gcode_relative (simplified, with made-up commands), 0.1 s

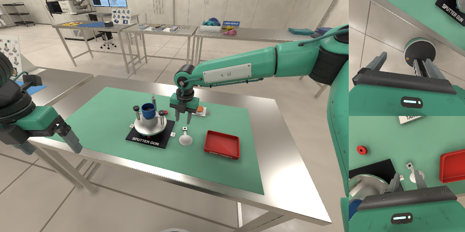R 580 -55 71, -1 1 -100, -38 -92 -1, 41. L 347 299 207, 0 0 -100, 0 -100 0, 110. Camera 138 -2 502, 74 -2 -68, -3 -100 0

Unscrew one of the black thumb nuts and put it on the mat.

T1 G91 G1 X-1.7 Y14.0 Z15.5 A-0.2 B-0.1 C-8.7 S41.0
